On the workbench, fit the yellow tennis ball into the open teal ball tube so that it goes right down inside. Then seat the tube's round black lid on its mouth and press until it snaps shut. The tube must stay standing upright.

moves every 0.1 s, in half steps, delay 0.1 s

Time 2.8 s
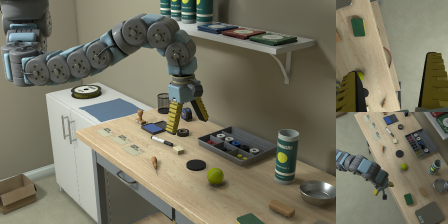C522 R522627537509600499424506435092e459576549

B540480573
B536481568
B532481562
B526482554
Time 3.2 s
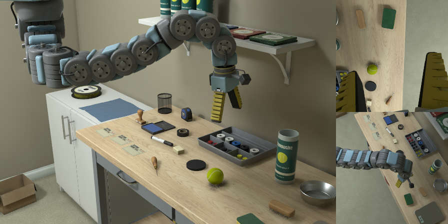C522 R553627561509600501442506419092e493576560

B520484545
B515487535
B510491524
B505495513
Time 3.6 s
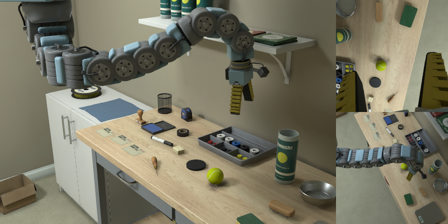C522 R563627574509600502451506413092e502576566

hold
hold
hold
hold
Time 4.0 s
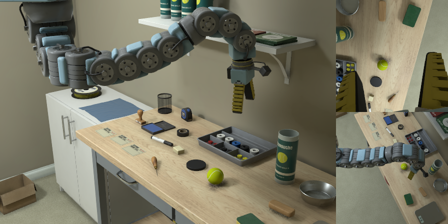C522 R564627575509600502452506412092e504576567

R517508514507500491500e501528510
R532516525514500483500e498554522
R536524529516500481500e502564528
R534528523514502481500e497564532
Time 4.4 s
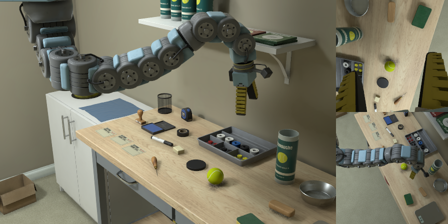C522 R569629579517598509453516413092e504581569

R530534521514504481500e493562532
R527538516512504481500e489560533
R521544512507504485500e492564547
R515546509505506486500e492560549
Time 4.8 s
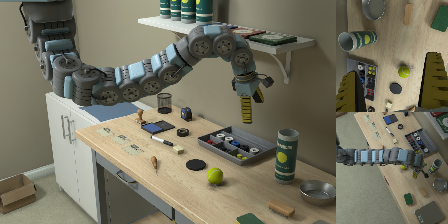C522 R575638583530594518454531416092e503598579

R513552509505506486500e486558547
R509556507503506486500e485562555
R501566508501506486500e486576571
R493578509499506486500e483588577
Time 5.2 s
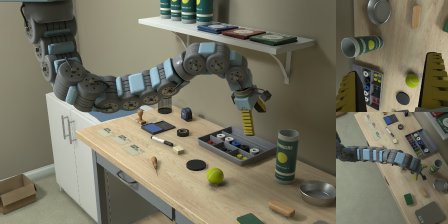C522 R577650585540590520454538419092e501612590

R489576509497504488500e478578566
R487566507493504489500e473562558
R489572509495504492500
R483568511493502491500
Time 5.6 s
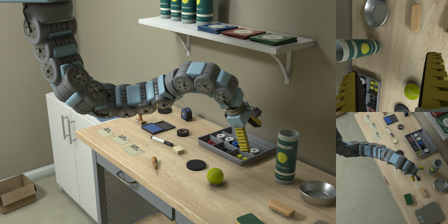C522 R575664586547587517455539420092e497623600

R475562508489502489500e464600523
R469568507487502489500e448600518
R461574509483498486500e432596518
R451578514479494484500e412600518
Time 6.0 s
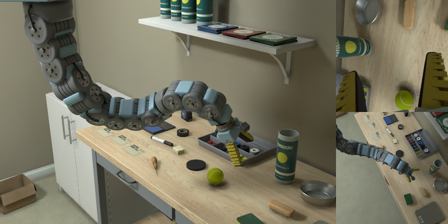C522 R569678588553584510458537417092e489642605

R440578521475492484500e394602515
R440564525472488481500e389590506
R443548531471482483500e390574492
R447534536473480484500e400558477
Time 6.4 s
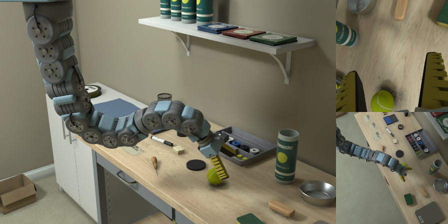C522 R556693592563578500469525408092e467663608

R450524544475478482500e405546466
R455520552479474482500e413534458
R457516558481472484500e424522451
R456514562483472484500e434514446
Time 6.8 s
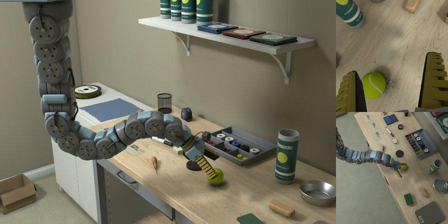C522 R544698604573569499491508401092e443674598

R459514561487474485500e446506447
R466514549491478489500e462498455
R477510534495484492500e479496466
hold
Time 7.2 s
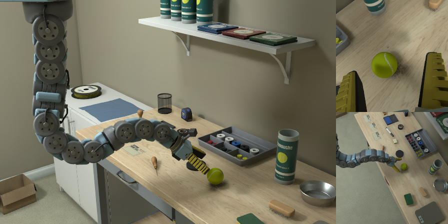C522 R537701615578562505507500400092e435674589

R496502504
hold
hold
hold
R521516510e527496490
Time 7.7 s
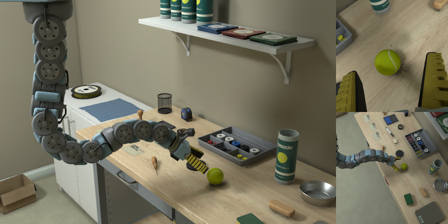C522 R536701615579562506508500400092e434674589

R541530518e552490482
R552534521e559494493
R550540520e551504512
R541538518500500500500e534512525
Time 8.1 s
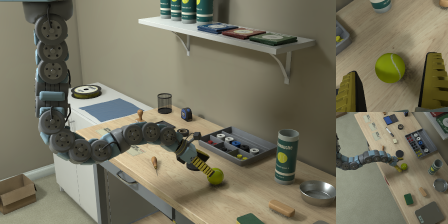C522 R545708619578562506508500400092e446674588

R521540510
R509532509
R504522504
R502514502
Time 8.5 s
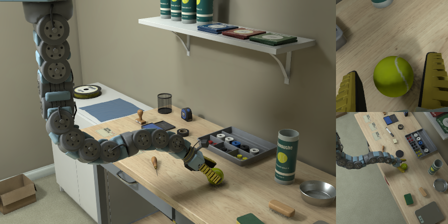C522 R550716621578562506508500400092e448676591

R502510500
R500506500
R500502500
hold
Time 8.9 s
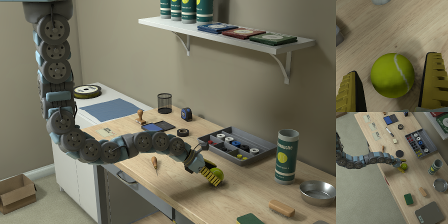C522 R550718621578562506508500400092e448677592

R502500502500500500464
R500500500
hold
hold
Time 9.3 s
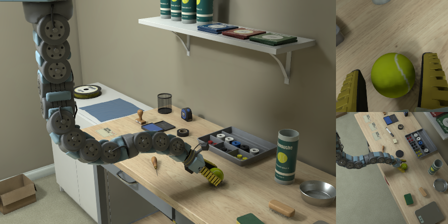C522 R550718621578562506508500400069e448677592

hold
hold
hold
hold
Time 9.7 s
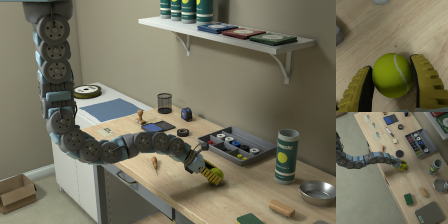C522 R550718621578562506508500400059e448677592

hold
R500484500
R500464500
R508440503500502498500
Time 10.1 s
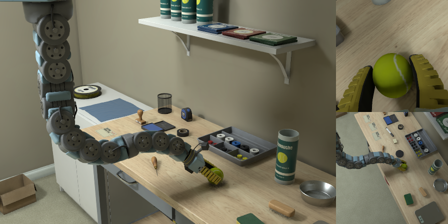C522 R550716621578562506508500400058e448675591

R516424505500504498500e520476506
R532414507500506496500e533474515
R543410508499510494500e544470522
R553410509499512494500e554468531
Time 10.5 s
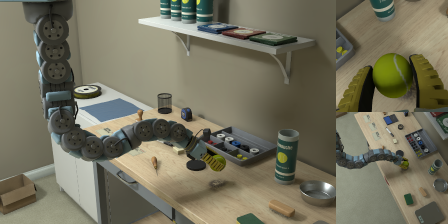C522 R553701621580561504505500400058e452671592

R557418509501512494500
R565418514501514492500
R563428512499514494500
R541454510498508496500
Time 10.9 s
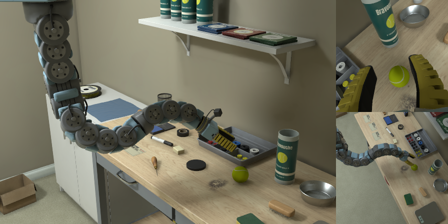C522 R566682624583556497496500400057e465664599

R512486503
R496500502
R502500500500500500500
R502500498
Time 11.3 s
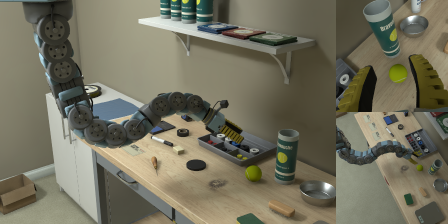C522 R571677625583555494493500400057e470661602

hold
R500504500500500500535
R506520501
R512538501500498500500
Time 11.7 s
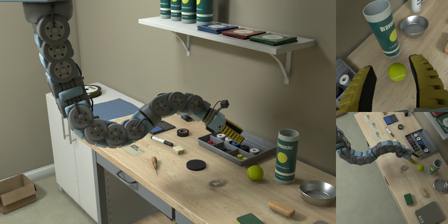C522 R571677625583555494493500400062e470661602

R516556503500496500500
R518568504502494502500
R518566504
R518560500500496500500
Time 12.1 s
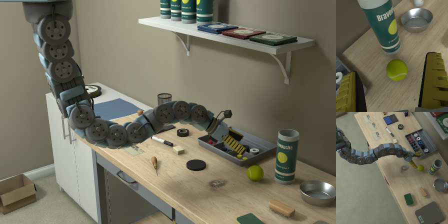C522 R576690625583556496495500400092e471665603

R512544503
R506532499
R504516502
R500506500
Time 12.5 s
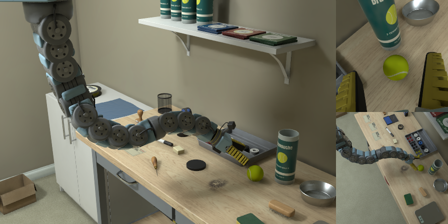C522 R578699626583556497497500400092e472667605

hold
hold
hold
R504504500
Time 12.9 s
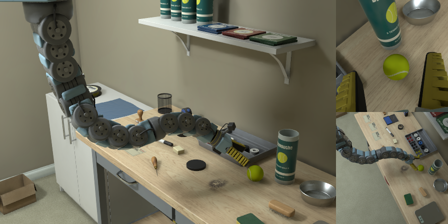C522 R578699625583556497497500400092e472667604

R520516500
R536530499
R544540498
R542548500
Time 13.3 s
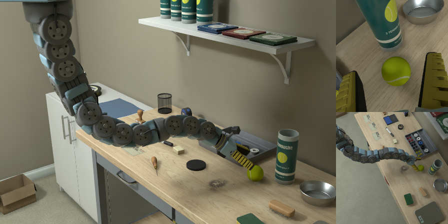C522 R584705625583556497497500400092e475667607

R532546501
R518540500
R508530501
R500524502
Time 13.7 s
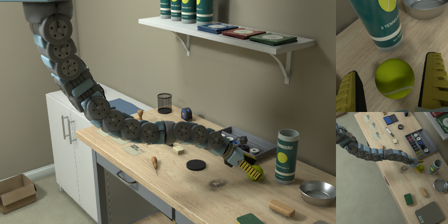C522 R590714625583556497497500400092e482667613

R498516502
R500512500
hold
hold
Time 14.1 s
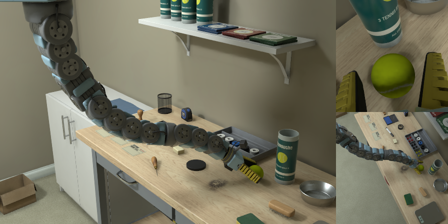C522 R590718625583556497497500400092e482668614

R500500502500500500464
hold
R500500500
hold
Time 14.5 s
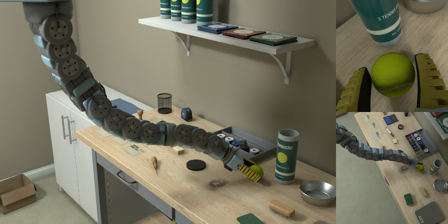C522 R590718625583556497497500400062e482668614

hold
hold
hold
hold
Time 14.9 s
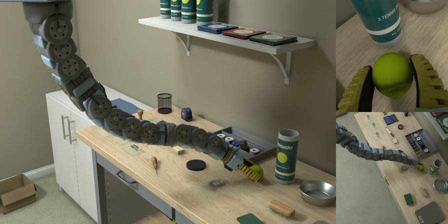C522 R590718625583556497497500400058e482668614

R500484500
R500466500
R500448500
R502430500500502498500
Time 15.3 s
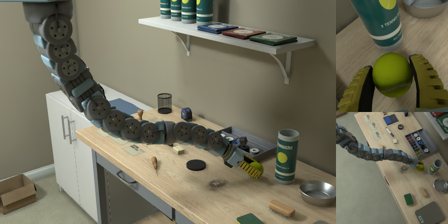C522 R590713625583556497497500400058e482667613

R502414500500504498500
R504402504500506496500
R504400504500506496500e508474503
R502402504500508496500
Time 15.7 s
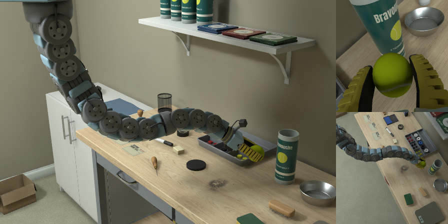C522 R589691626584554494493500400058e482662610

R503400506498508496500
R503400508498506496500
R503410508500506498500
R501420508
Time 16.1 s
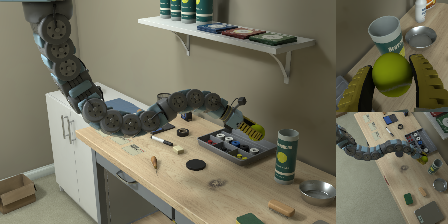C522 R589670627585552490489500401058e484654611

R501438506
R502458502
R502476504
hold
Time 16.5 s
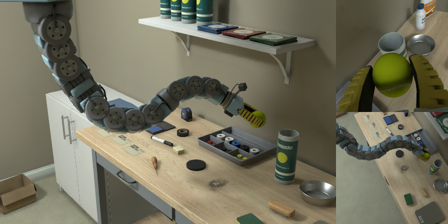C522 R589660629585552490488500401058e487649612

hold
hold
R522500496
R549500492
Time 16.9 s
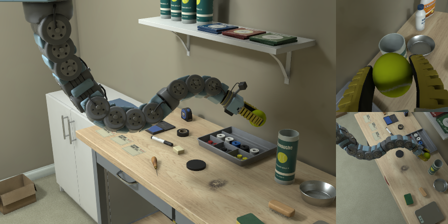C522 R591661628585552490488500401058e488648612

R573498490500500498500
R585500489
R583504489
R575508490
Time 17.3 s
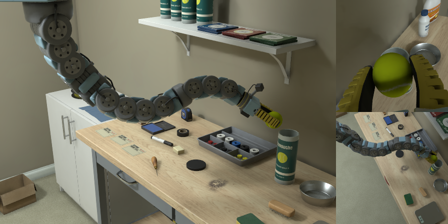C522 R607661626585552490488500401058e497643616

R559516491
R543520496e532484521
R522522500
R508524501
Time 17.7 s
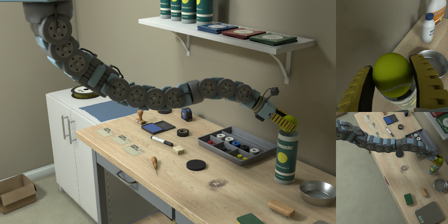C522 R619666625585552490488500401058e508636623

R502518500
R502512498500500500525
R500508500
hold
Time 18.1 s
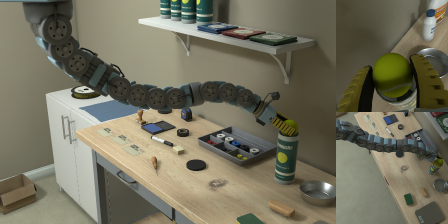C522 R619669625585552490488500401065e508637624

hold
hold
hold
R480490502500500500509
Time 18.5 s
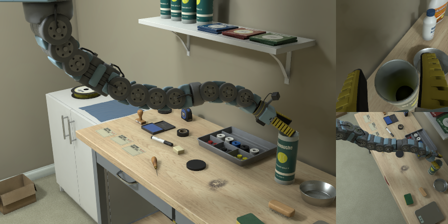C522 R619669625585552490488500401083e508637624

R455482506
R435486512
R424492519500496500500
R416502525500492500500e438524454
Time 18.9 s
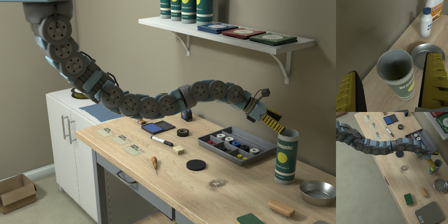C522 R608666627585552490488500401092e501643620

R413510529500490500500e438518448
R411516532500488502500e440530457
R407528532500486504500
R411534532502484502500
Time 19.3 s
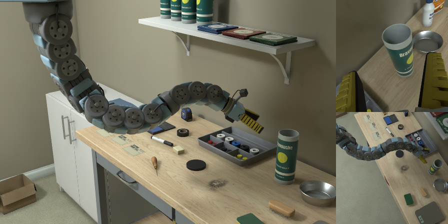C522 R585669634585553497497499400092e483652608

R413542531502482502500
R413548529500482504500
R415548529500482504500
R417550529502482504500
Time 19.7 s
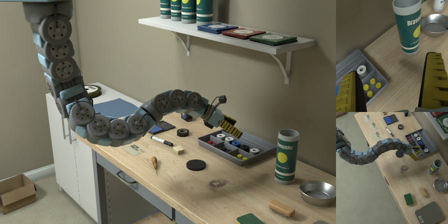C522 R568677639584554506508499400092e472657602

R415554529502482504500e436534476
R417554529500482504500e435534480
R415556529500484504500
R417554529502486502500
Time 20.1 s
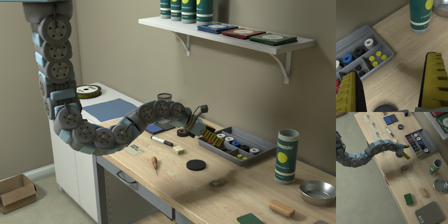C522 R550689645581556517521499402092e458664597

R417558527502486502500
R424554525500490502500e438530495
R430552522e439532505
R444540521e451524506
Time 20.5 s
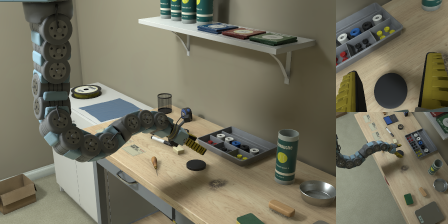C522 R533701651579557522528499404092e445671594

R459530514e463518505
R477516508502498500500e478510502
hold
R500500500
